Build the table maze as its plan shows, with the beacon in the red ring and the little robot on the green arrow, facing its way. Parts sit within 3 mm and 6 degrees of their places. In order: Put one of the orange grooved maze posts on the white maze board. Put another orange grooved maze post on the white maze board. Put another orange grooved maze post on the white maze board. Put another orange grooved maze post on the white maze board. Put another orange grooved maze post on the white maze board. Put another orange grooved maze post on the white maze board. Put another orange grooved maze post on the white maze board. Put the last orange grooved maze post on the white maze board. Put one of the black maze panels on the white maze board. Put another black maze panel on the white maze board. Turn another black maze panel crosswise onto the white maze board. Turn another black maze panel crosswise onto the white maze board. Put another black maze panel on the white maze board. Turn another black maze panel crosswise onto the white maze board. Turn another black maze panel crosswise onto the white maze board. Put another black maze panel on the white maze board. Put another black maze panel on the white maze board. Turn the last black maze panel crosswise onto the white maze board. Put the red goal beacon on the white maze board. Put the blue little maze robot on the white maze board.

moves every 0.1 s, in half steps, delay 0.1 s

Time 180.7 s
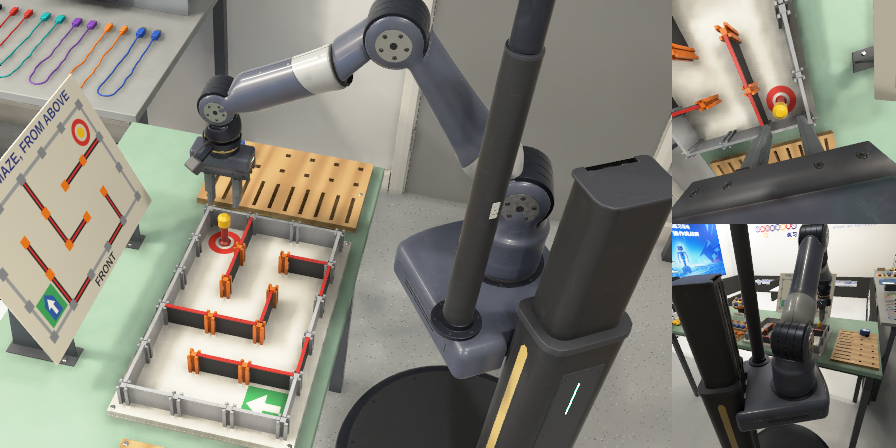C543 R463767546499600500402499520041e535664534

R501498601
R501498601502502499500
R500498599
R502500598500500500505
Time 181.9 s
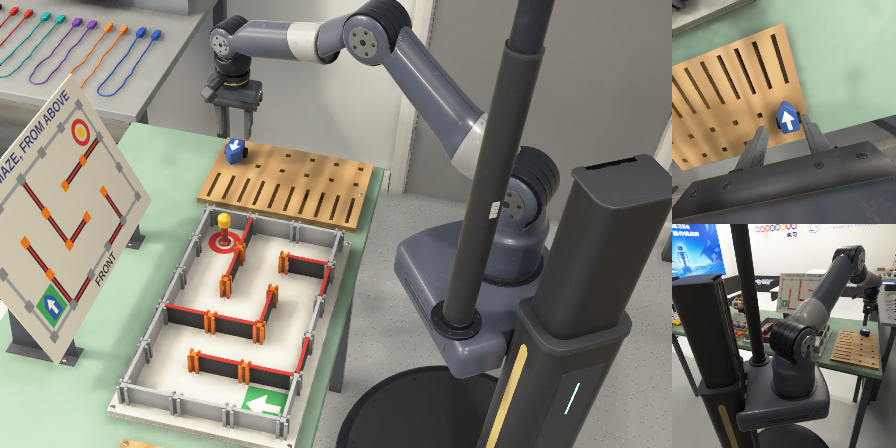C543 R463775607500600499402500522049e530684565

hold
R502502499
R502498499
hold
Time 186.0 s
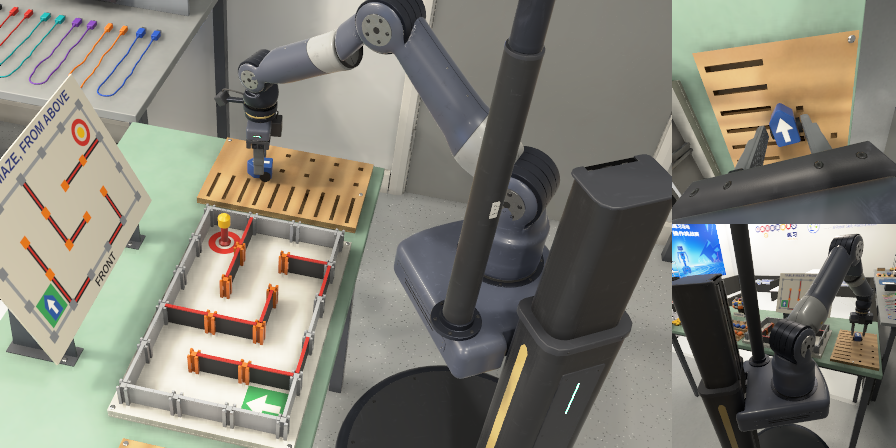C543 R477785596500600500503500600049e535674561

R502498499500500500460
R502498499500500500460
R502498499500500500460
R502498499500500500461
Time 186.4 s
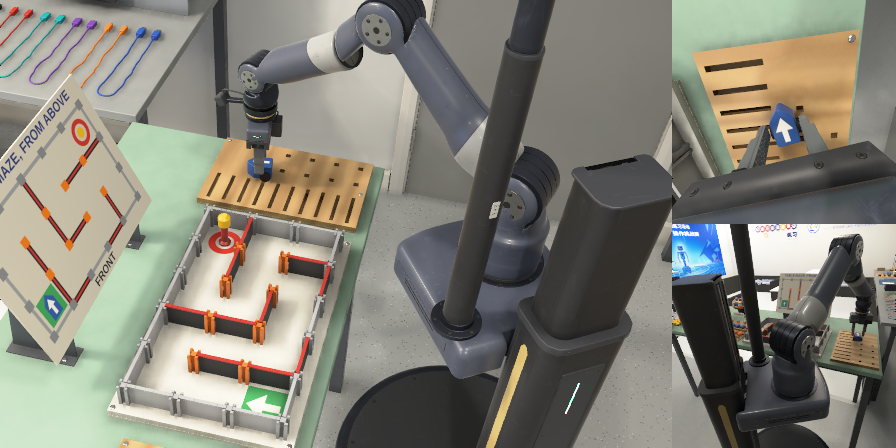C543 R477785595500600500503500600035e535674561

hold
hold
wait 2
R503476496500502500500
R504452486
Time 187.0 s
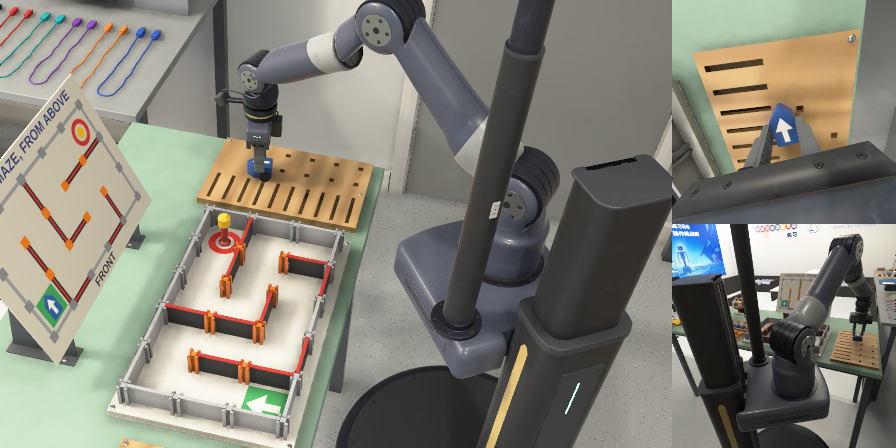C543 R477784595500600500504500600034e535673560

R506434463500502500500
R507432440500502500500
R506440418500504500500
R509454405
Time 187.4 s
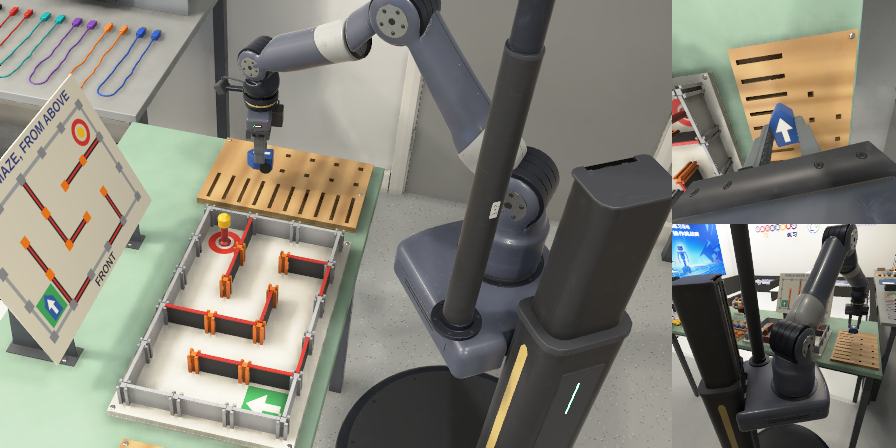C543 R478770583500600500506500600034e541664551

R511470400500504500500
R510480395
R510486393498502501500
R510492393498504501500
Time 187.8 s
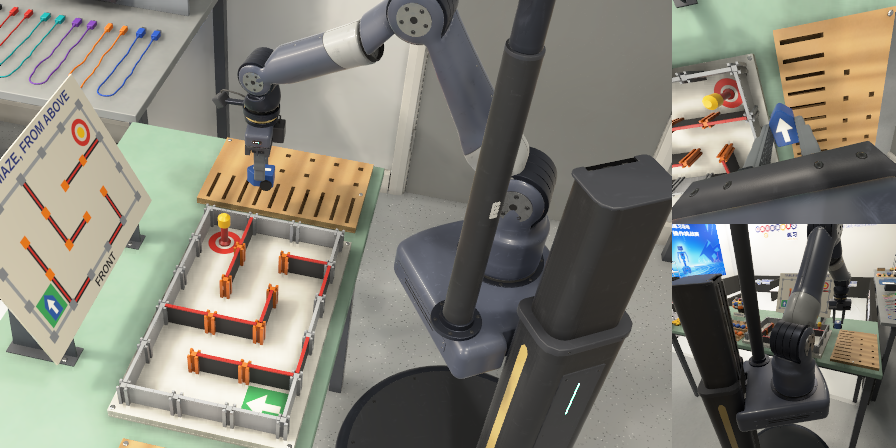C543 R480766560499600501508499600034e546656539

R510496395
R510496395499502498500
R510498393499504498500
R510498393
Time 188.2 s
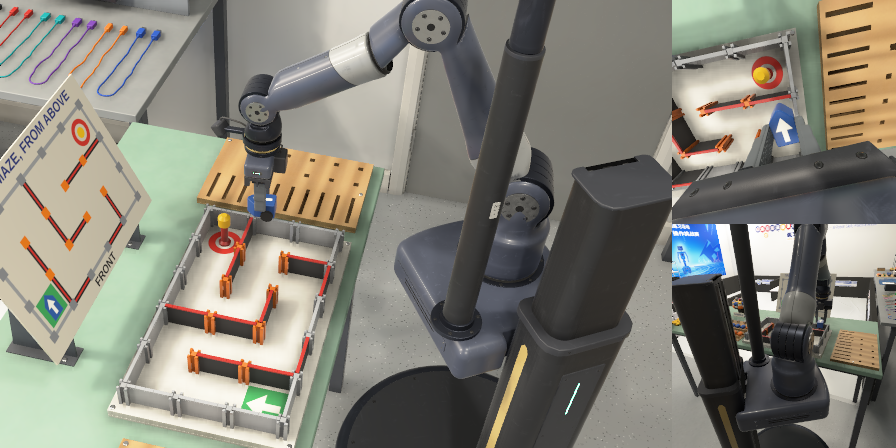C543 R482765537500600501511499599034e548653529

R510498395498502501500
R509498396498504501500
R510498395
R510498393498502501500
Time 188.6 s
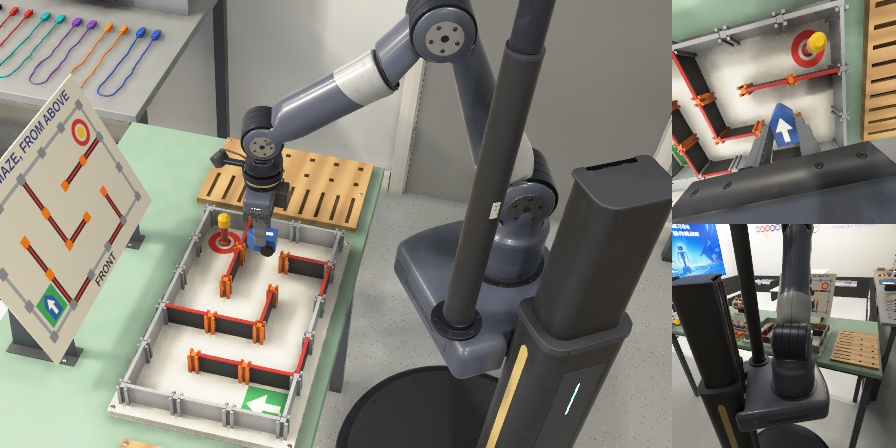C543 R484765514500600500513500599034e549652519

R508498394498504501500
R508498394
R510498395499502498500
R510498395500504500500
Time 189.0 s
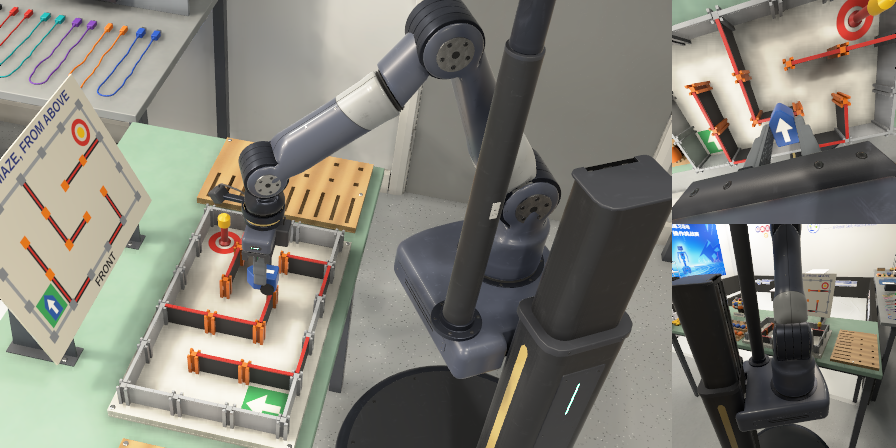C543 R485765493500600500515500599034e550653512

R510500393498504501500
R508500394
R509498396497502499500
R509500396500504500500
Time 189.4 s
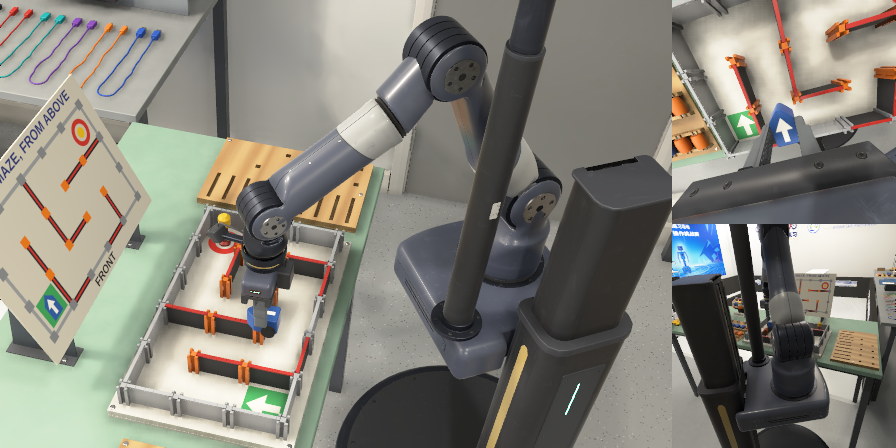C543 R487765467500600500518500598034e549657499

R508506399500504500500
R508514408
R507524435498502501500
R504530464498502501500
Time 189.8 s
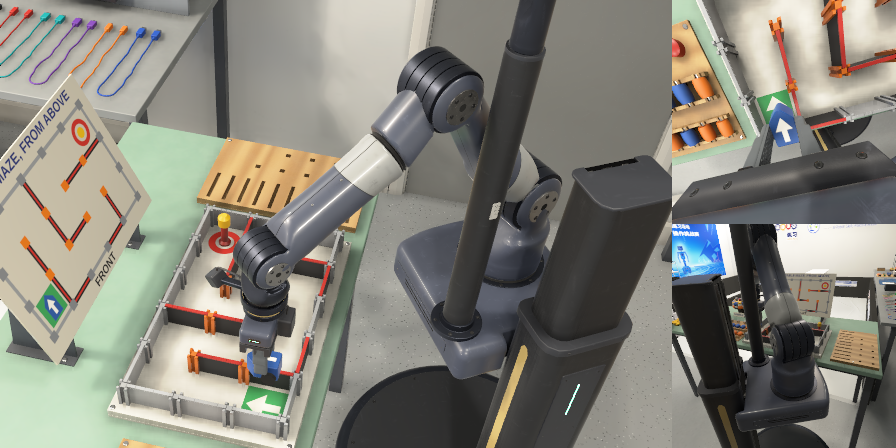C543 R489768447500600500520500598034e547662488

R501520488
R502506499
hold
hold
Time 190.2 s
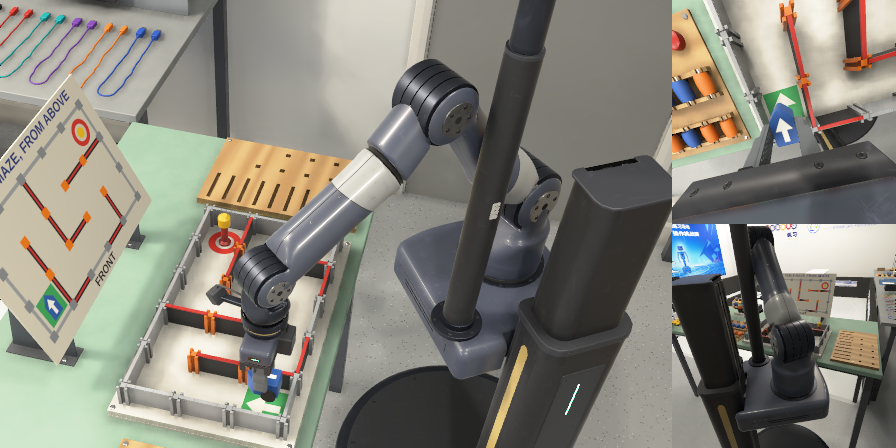C543 R489771445500600499520501598034e546664487

hold
hold
R500498504
R500500504
R500500504
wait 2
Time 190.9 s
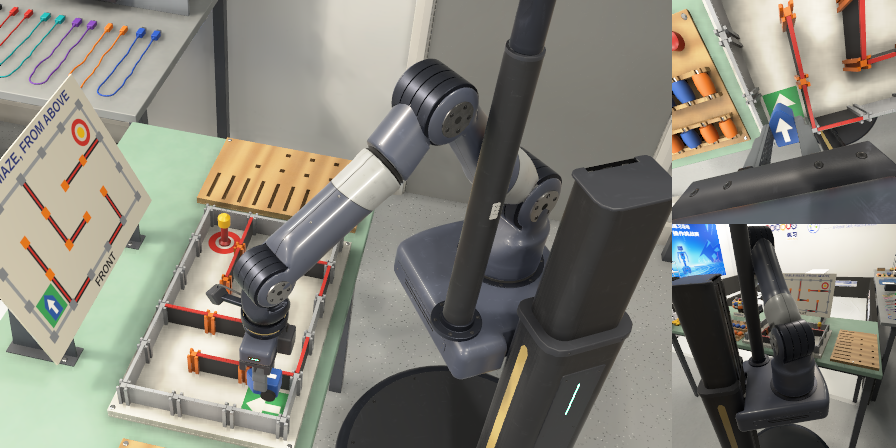C543 R489772446500600499520501598034e545664487

hold
R501518502
R503538501
R503550501
R501546502
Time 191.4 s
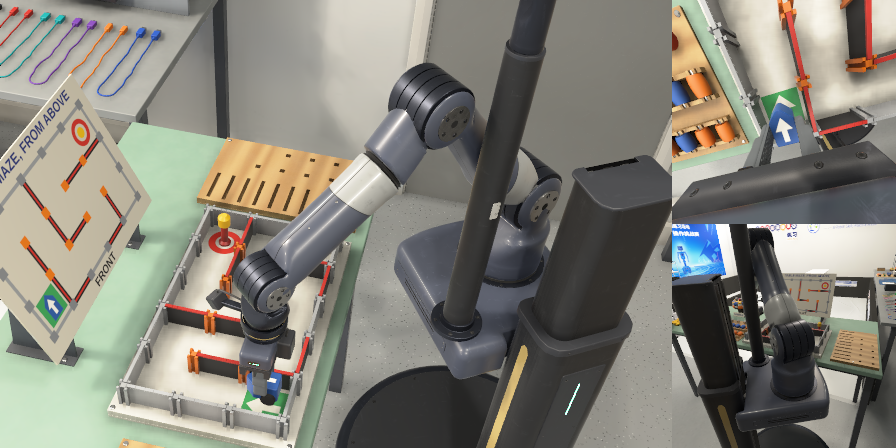C543 R489777446500600500520500598034e543667485

R501534502
R501522502
R501510502
R501506502
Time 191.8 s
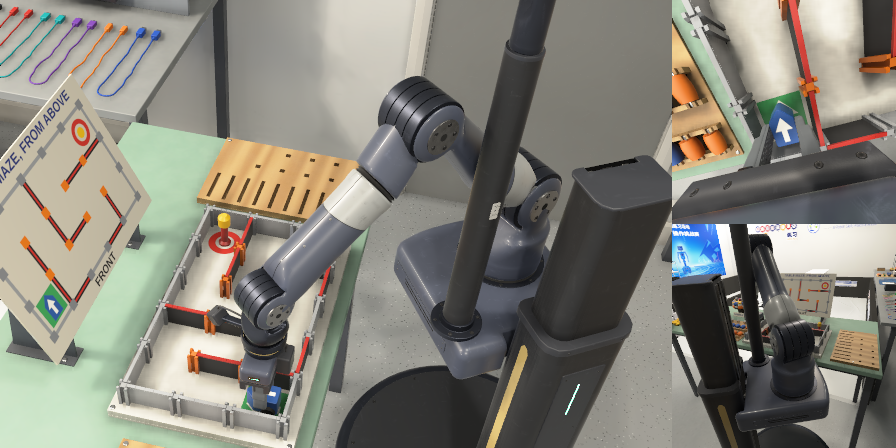C543 R489784446500600500520501598034e541670483

hold
hold
R503500501500500500510
hold
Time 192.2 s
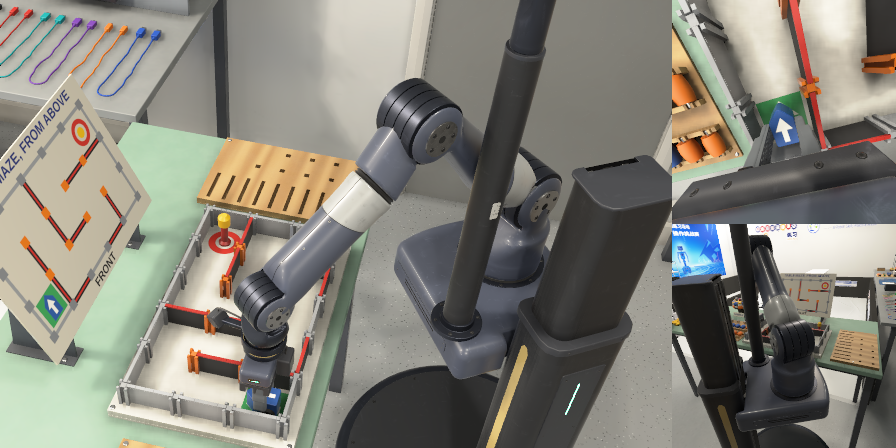C543 R489785446500600499520501598034e541670483

hold
hold
R501496502
R501480502
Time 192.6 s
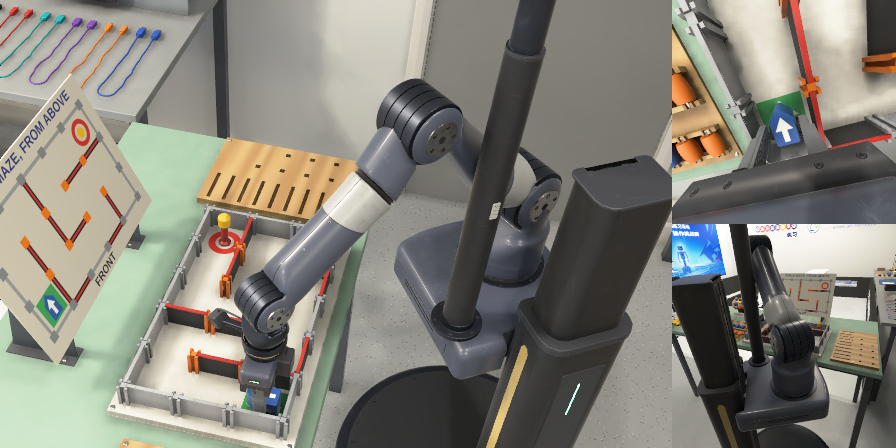C543 R489785446500600500520500598044e541670483

R502460504498500501509
R505436504
R509424504500500500518
R508444503
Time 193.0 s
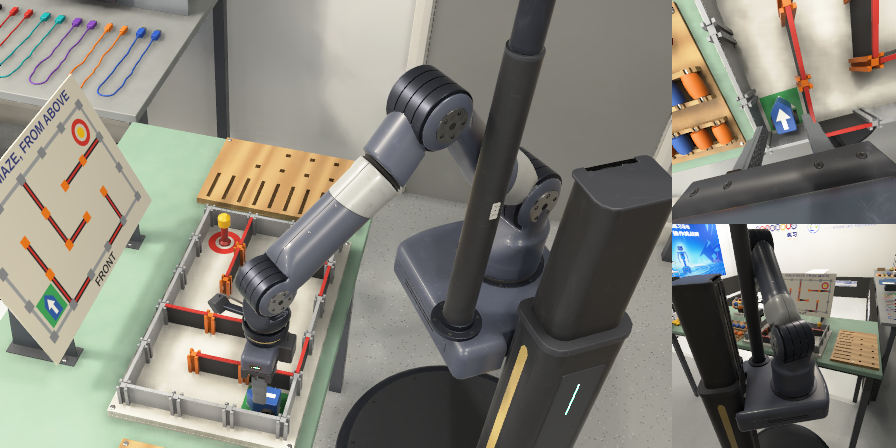C543 R490773446500600499520501598061e546664487

hold
hold
R501500502
hold
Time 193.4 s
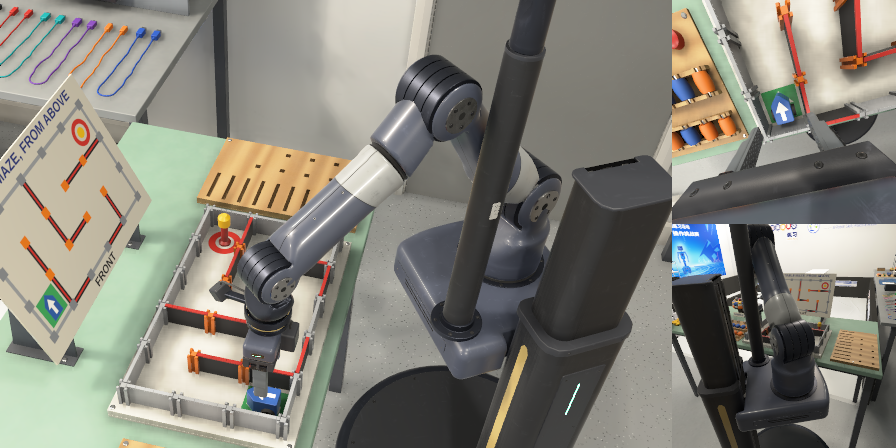C543 R490770446500600499520501598066e547663487

hold
R490460519
R480422535
R476404544
R476414540
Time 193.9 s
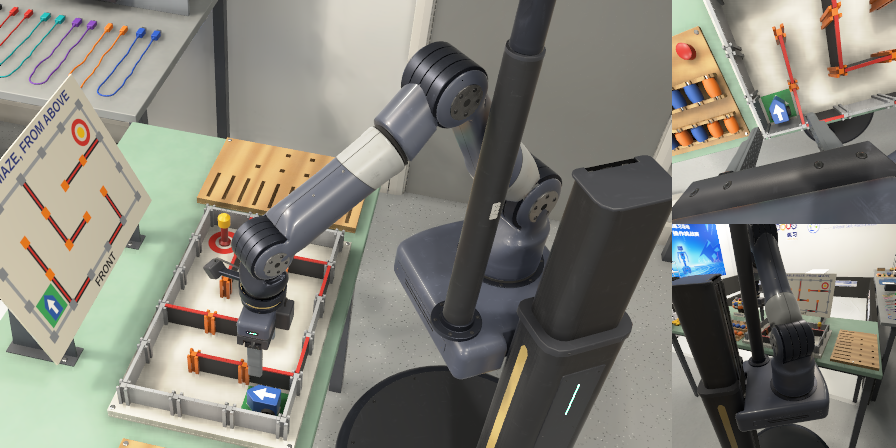C543 R487757452500600499520501598066e550658493

R484446526
hold
R503498501
hold
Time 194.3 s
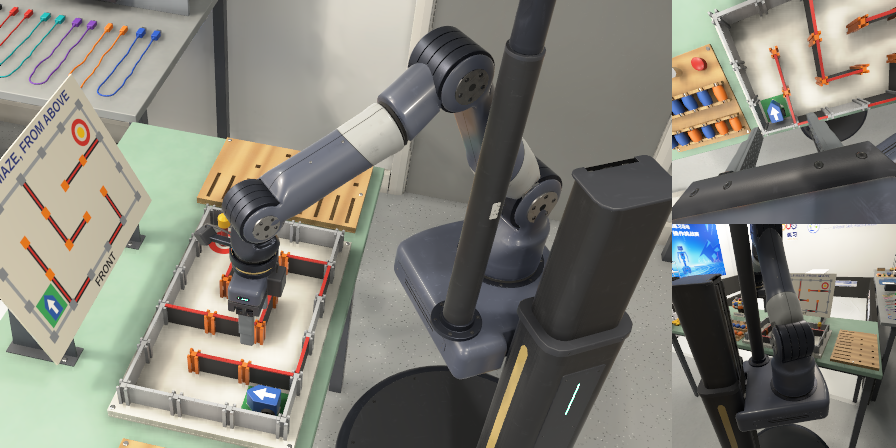C543 R484750455500600499520501598066e551656496

hold
hold
hold
hold
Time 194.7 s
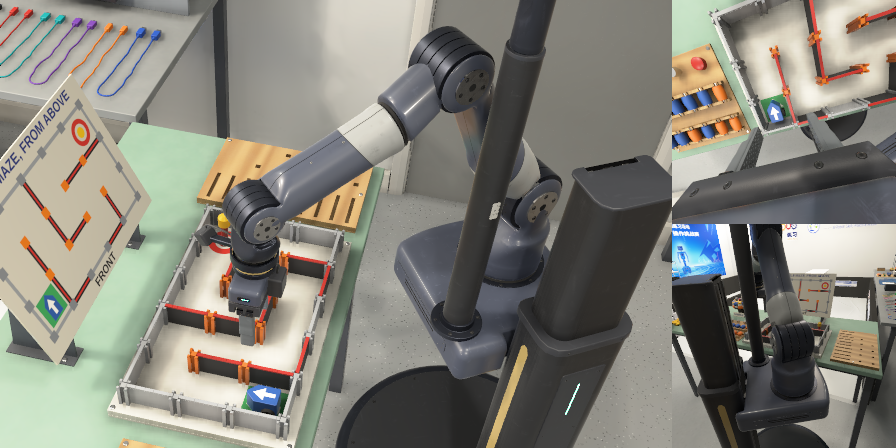C543 R485750455500600499520501598066e551656496

hold
hold
hold
R501498502
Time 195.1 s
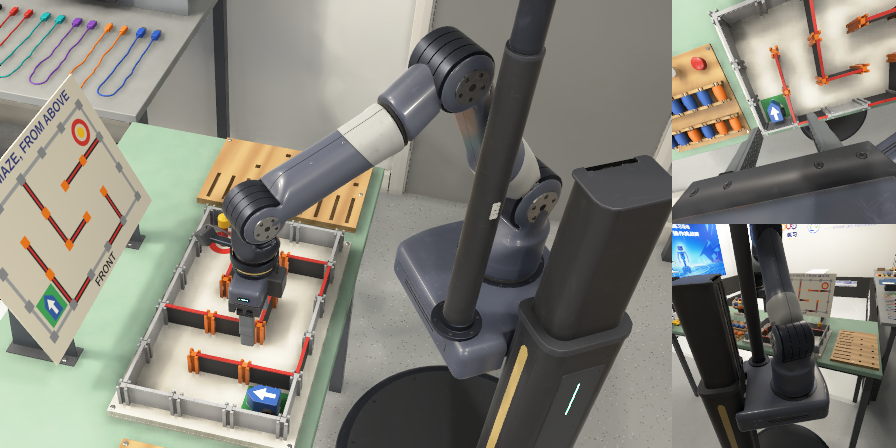C543 R485750455500600499520501598066e551656496

done
